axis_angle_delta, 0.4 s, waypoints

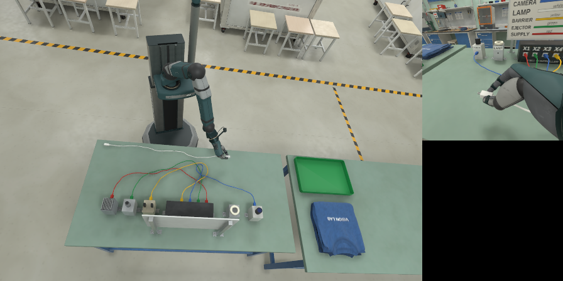R 642 244 909, 26 64 -73, 91 -40 -3, 2, tips 16 34 124, 17 58 125, 7 45 63. Base. Camera 1207 -237 2248, -45 26 -85, 30 95 14

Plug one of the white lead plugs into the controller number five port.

position: 7.5 -6.5 1.5; rotation: 0.47 0.41 -0.78 23.2; gripper: 0.0; thumb: 0.4 2.2 -0.9; index: 0.3 -2.2 -1.0; middle: 0.0 0.0 0.0
base: 0.0 0.0 0.0
